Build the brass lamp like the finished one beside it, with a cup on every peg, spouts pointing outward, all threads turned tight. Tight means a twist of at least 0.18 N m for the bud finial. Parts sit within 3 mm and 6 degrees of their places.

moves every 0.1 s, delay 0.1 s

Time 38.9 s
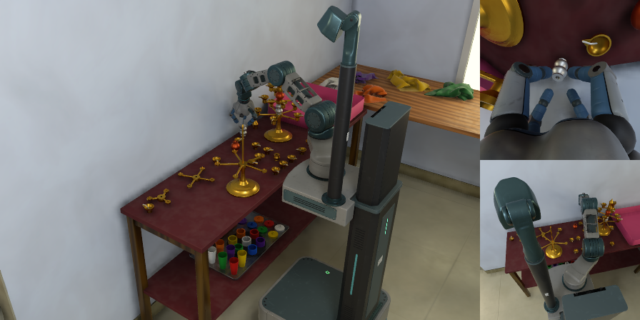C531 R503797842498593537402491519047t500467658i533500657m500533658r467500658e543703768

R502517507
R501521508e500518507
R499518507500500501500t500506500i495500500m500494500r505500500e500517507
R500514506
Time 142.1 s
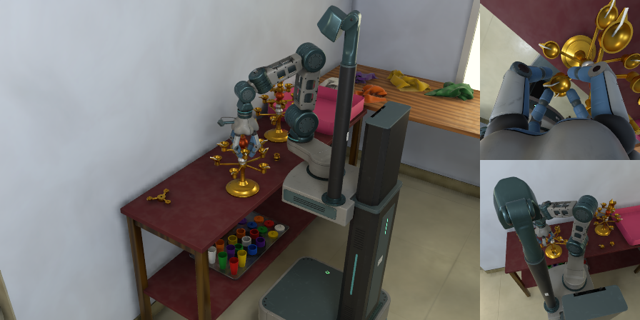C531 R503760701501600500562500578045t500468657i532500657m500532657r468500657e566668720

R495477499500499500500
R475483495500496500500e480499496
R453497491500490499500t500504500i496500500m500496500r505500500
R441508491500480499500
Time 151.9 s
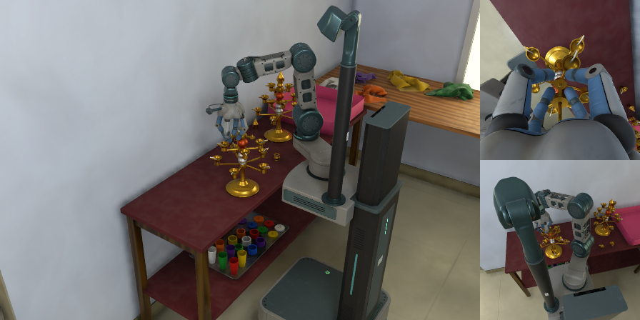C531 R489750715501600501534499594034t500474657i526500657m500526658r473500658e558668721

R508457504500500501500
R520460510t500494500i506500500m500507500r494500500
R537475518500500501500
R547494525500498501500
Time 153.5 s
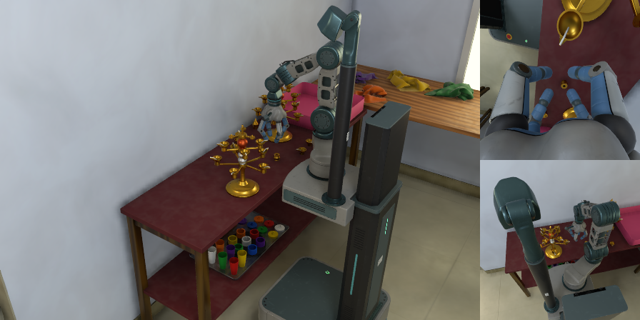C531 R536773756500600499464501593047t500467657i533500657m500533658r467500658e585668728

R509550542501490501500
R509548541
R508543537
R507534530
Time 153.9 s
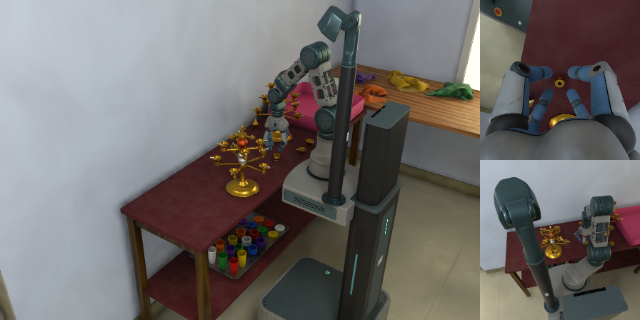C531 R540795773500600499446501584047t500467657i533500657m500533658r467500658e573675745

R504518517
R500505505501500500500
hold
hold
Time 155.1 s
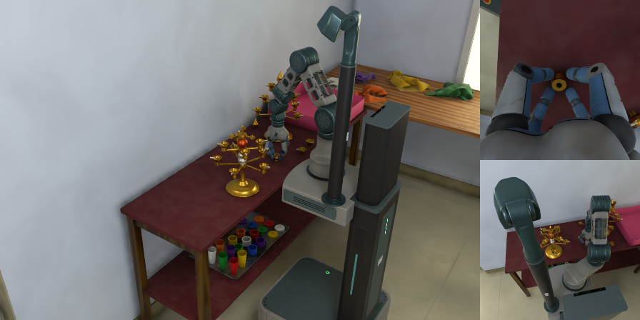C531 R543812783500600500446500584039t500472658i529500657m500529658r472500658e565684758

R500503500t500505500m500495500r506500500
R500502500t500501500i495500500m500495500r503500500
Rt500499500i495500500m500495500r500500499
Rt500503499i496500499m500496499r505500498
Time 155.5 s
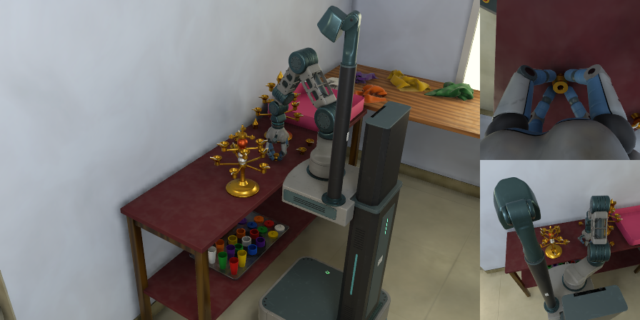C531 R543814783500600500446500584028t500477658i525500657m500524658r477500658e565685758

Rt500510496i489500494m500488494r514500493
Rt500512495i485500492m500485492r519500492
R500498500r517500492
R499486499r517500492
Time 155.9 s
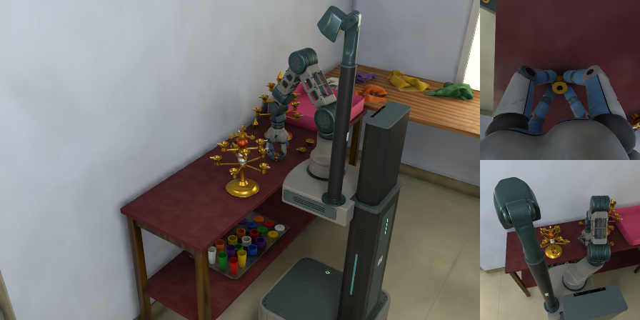C531 R543814783500600500446500584024t500478657i522500657m500521657r479500657e565685758

R497471496m500486493
R491458487t500511495i485500492m500485492r518500491
R485451479t500512495i484500492m500484492r519500491
R481448474t500513494i482500491m500482490r521500489
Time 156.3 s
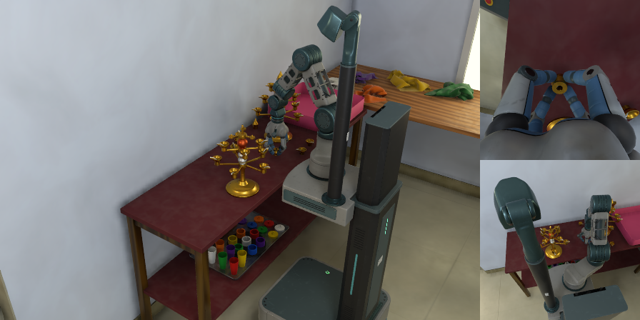C531 R542806782500600501446499584023t500478657i522500657m500521657r479500657e569678751

R480448471t500514493i480500490m500480489r523500488
R479450470
R478450469e521491475
R478451469499500500500e520494479
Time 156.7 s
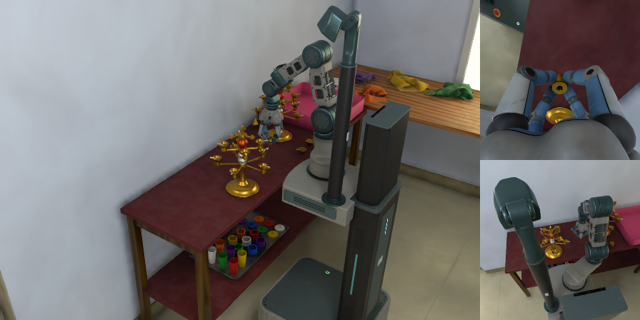C531 R533782770500600501446499584023t500479657i521500656m500520657r479500657e576670735

R479451468
R477452467
R477452467
R478452466
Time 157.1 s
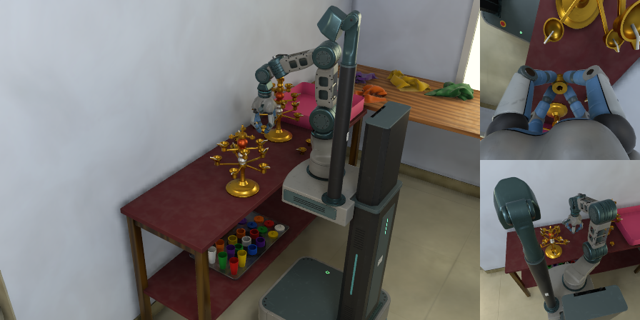C531 R523761756499600501446499584023t500479657i521500656m500520657r480500657e584668727

R477453465499500501500
R475456463
R474458461
R473464458500500502500
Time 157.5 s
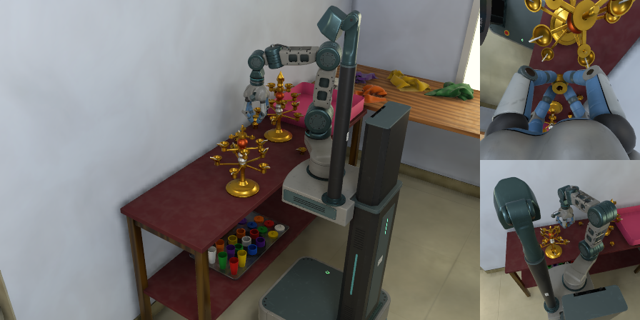C531 R514741742498600500446499584023t500479657i521500656m500520657r480500657e584668725

R474473456500500504500
R478489461500499501500i481501490m501481489r523501487
R483504470499499497500
R490508483499500497500
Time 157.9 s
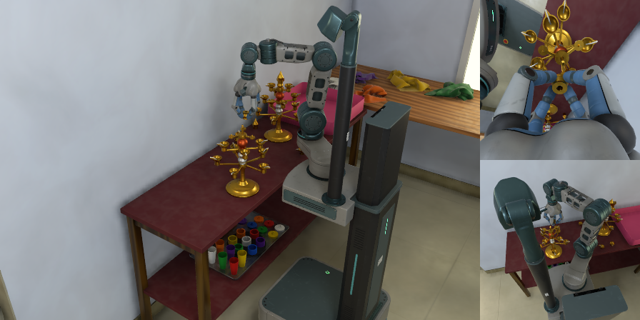C531 R503730724495600501446497584023t500479657i521500656m500520657r480500657e578668724

R497503494
R501500500500500500500
Ri481501490m501481490r523501487
hold
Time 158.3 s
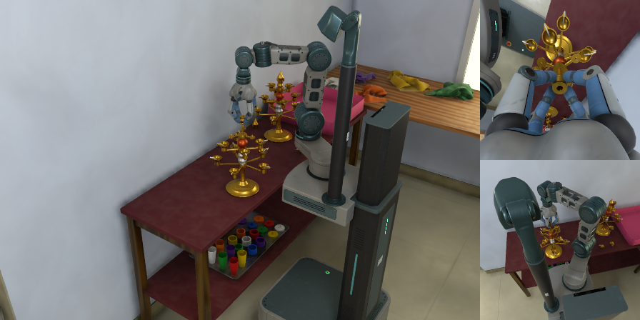C531 R500732720498600500446499584023t500479657i521500656m500520656r480500657e573668723

R500499500i481501490m501481490r523501487
Ri481501490m501481490r523501487
Ri481501490m501481490r523501487
Ri481502490m501481490r523501487
Ri481502490m501481490r523502487
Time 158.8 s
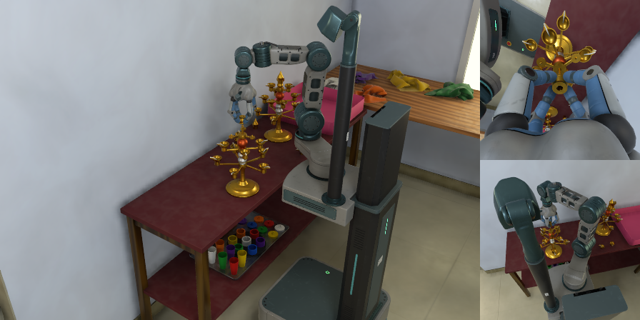C531 R500732720499600500446499584023t500479657i521500656m500520656r480500657e573668723

Ri481502490m502481490r523502487
R500501500i481502490m502481490r523502487
R500503500500500499500i481502490m502481490r523502487
R500505500i481502490m502481490r523502487
R500505500i481502490m502481490r523502487
R500505500i481502490m502481490r524502487
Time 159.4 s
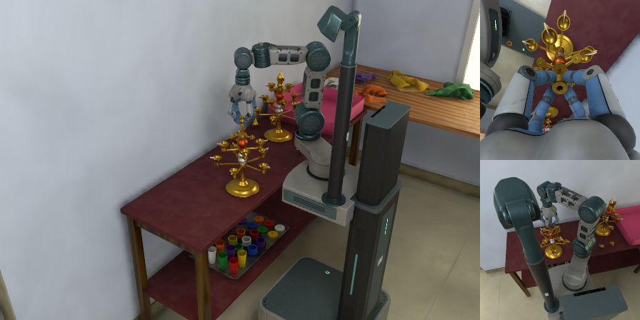C531 R500733720499600500446499584023t500479657i521500656m500520656r480500657e573668723

R500505500i481502490m502481490r524502487
R500505500i481502490m502481490r524502487
R500504500i481502490m502481490r524502486
Ri481502490m502481490r524502486
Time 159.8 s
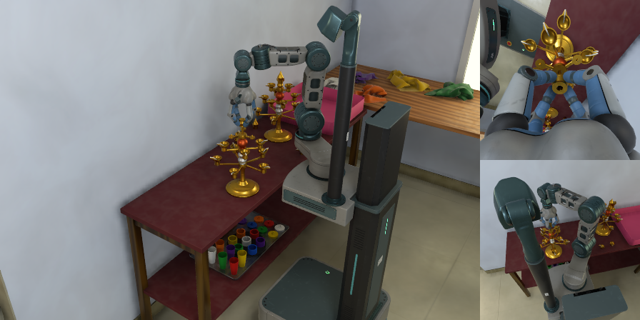C531 R500736720499600500446499584023t500479657i521500656m500520656r480500657e573668723

Ri481502490m502481490r524502486
Ri481502490m502481490r524502486
Ri481502490m502481490r524502486
R500506500i481502490m502481490r524502486
R500514500i481502490m502481490r524502486
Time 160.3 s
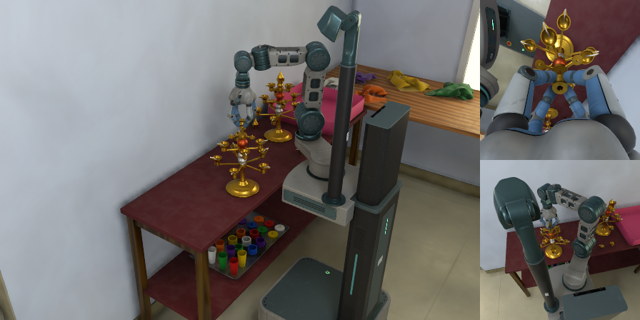C531 R500737720499600500446499584023t500479657i521500656m500520656r480500657e572668723

R500517500i481502490m502481490r524502486
R500515500i481502490m503481490r524502486
R500511500i481503490m503481490r524502486
R500507500t500512494i484502492m502484492r520502489
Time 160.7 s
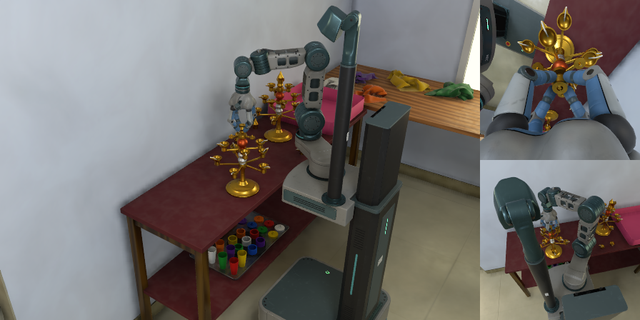C531 R500742720500600500446499584023t500479657i521500656m500520656r480500657e572668724

R500504500t500505498i493501497m501493497r509501496
R500503500t500499500i501500500m500501500r499500500
Rt500497500i503500500m500503500r497500500
Rt500495500i505500500m500504500r496500500
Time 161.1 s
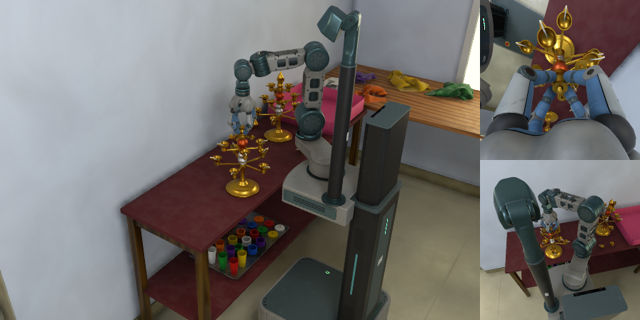C531 R500745720499600500446499584024t500478657i522500657m500521657r479500657e571668724

Rt500490500i510500500m500510500r489500500
hold
hold
R500486500r497500500
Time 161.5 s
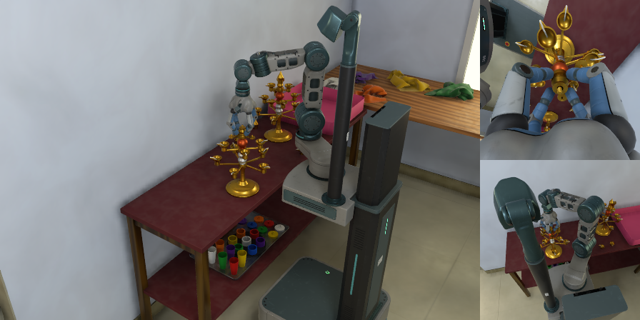C531 R500746720499600500446499584041t500469657i531500657m500529657r470500657e571668724

R500472500t500505500i495500500m500495500r506500500
R500468500t500511500i489500500m500489500r512500500
R500472500r512500500
R500483500i491500500m500496500r505500500
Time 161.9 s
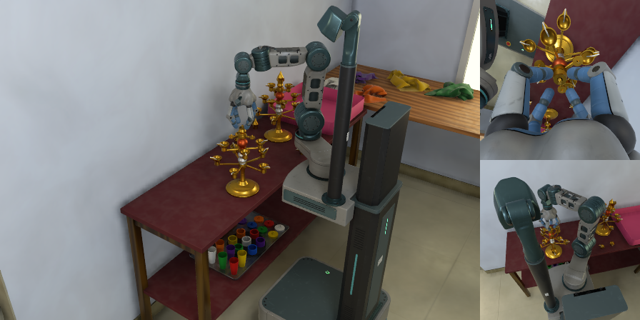C531 R500736720499600500445499584037t500472657i529500657m500528657r472500658e573668723

Rt500504500i496500500m500496500r504500500
Rt500499500i501500500m500500501r501500499
Rt500503499i495500498m500493498r508500497
Rt500500501i500500501m500499500r501500500 B500500499
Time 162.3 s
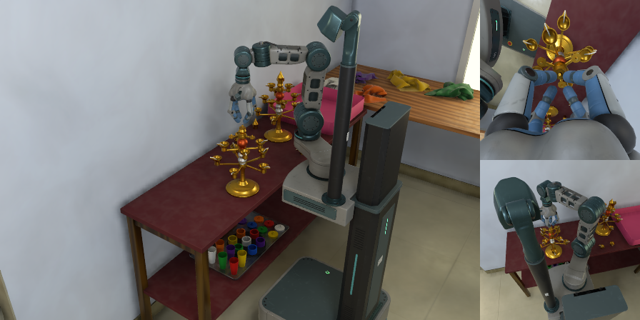C531 R500732720499600500446499584024t500479657i521500657m500522657r479500657e573668723

Rt500506498i492500497m500492496r508500497 B496500494
Rt500510495i485500493m500486493r514500493 B488500484
Rt500502499i497500499m500497499r502500499 B479501472
R502499500t500503499i494500498m500494498r505500498 B471501462
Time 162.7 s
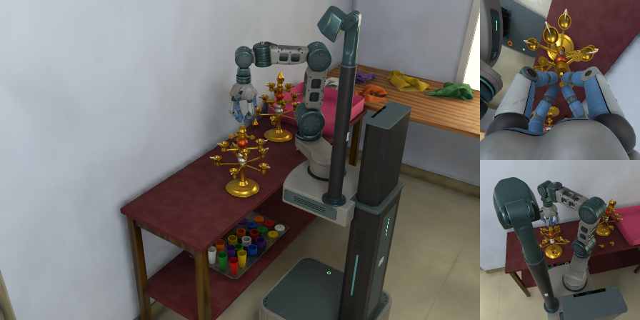C531 R502732721500600500447500585012t500484655i515500655m500515654r487500654e575668722

Rt500495503i505500503m500505503r495500503 B464501454
R501500500t500501500i498500499m500498499r502500499 B458502445
Rt500496502i507500503m500507503r492500503 B453503436
Rt500497502i506500503r493500503 B448503431
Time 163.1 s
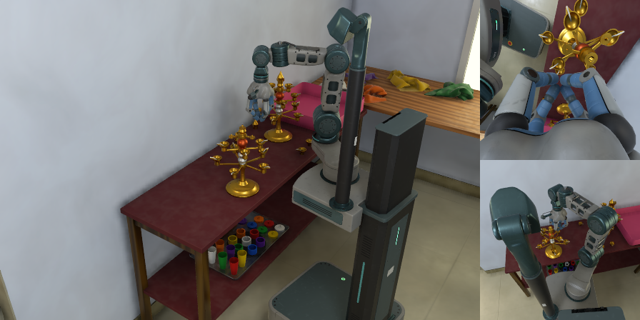C531 R519732723500600500457500591011t500484656i513500654m500514655r488500654e594668715

B445504429
B443504425
Rm500501501 B442504425
R500500500 B442504426
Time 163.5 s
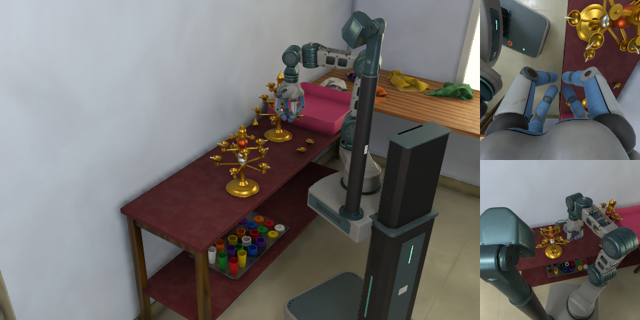C531 R553732723500600500482499598020t500480658i519500657m500519657r481500657e621668698

B444504427
B448504431
B452503438
B457503445
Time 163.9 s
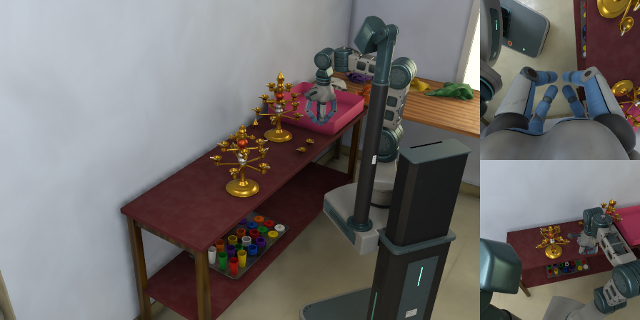C531 R580732715500600501502499600020t500480658i519500657m500520658r481500657e643668674

B463502453
B470502462
R499500501499500500500 B477501472
B485501482
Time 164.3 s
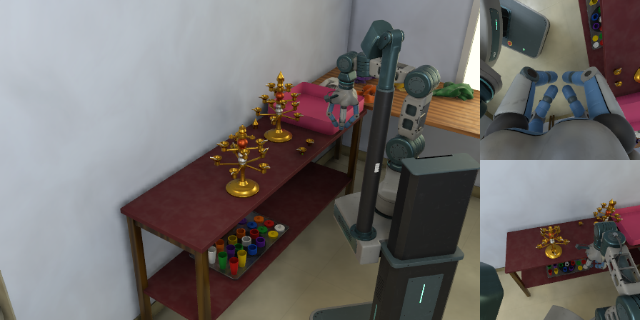C531 R602732704500600501520499598020t500480658i519500657m500520658r481500657e655668656

R498500500 B494501492
B504501491
R499501501 B514501480
R501501502 B524500464
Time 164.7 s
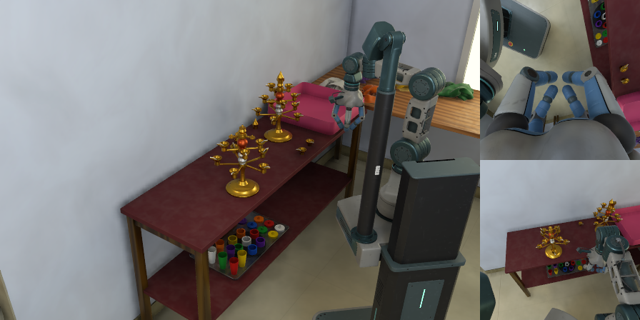C531 R605732702500600500523500597020t500480658i519500657m500520658r481500657e657668652

B533499448
B540498437
R501500501 B546497431
B550496426
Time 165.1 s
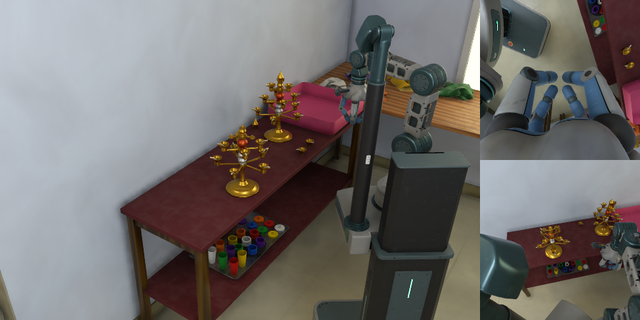C531 R617732719500600500535500594020t500480658i519500657m500520658r481500657e662668663

R502500501 B553496423
B553496424
B551496428
B547496434
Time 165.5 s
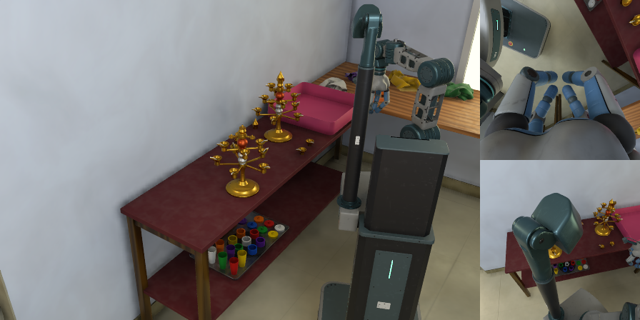C531 R644732745500600500555500584020t500480658i519500657m500520658r481500657e675668679

B541497443
B533497454
R498499499 B525498466
B516498481
